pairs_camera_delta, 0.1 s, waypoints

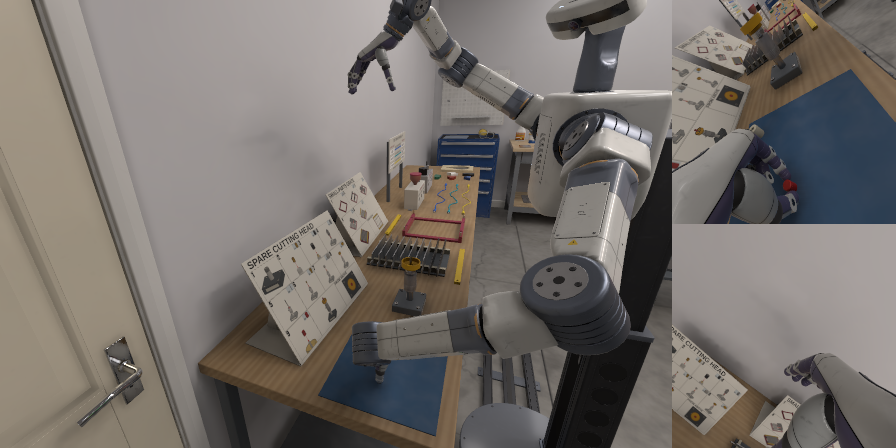R 100 -382 899, 5 93 37, -93 -9 37, 96, tips 15 -12 123, 21 106 124, 4 106 125, -13 107 122, -28 104 102. L 103 353 761, 6 91 42, -11 42 -90, 5, tips 15 -32 124, 16 -60 125, 6 -44 74, -10 -40 66, -21 -39 60. Camera 630, -5 -93 -37

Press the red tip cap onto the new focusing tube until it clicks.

R: position x=+0 y=+0 z=+0 | L: position x=+0 y=+0 z=+0 rotation rx=-0.6 ry=+0.3 rz=-0.4 grip=-5 thumb thumb_x=+1 thumb_y=-9 thumb_z=-2 index index_x=+1 index_y=+8 index_z=-1 middle middle_x=+0 middle_y=+0 middle_z=-3 ring ring_x=+0 ring_y=+0 ring_z=-3 little little_x=+0 little_y=+0 little_z=-3
